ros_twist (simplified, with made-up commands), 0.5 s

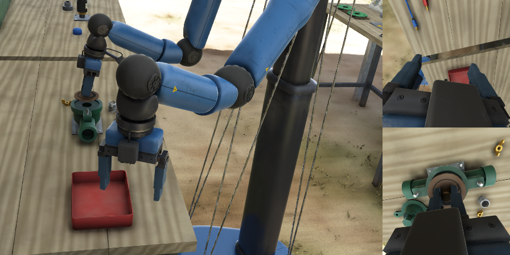R 506 -261 133, 19 -5 -98, -25 -97 0, 20. L 628 458 269, 3 1 -100, 78 -62 1, 94. Camera 910 1146 810, -44 -76 -48, -89 45 9

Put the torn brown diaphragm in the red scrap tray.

right_twist: {linear: {x: 0.004, y: 0.022, z: 0.012}, angular: {x: 0.00, y: 0.00, z: 0.05}}
right_gripper: {position: 0.000}
left_twist: {linear: {x: 0.000, y: 0.000, z: 0.000}, angular: {x: 0.00, y: 0.00, z: 0.00}}
left_gripper: {position: 0.094}
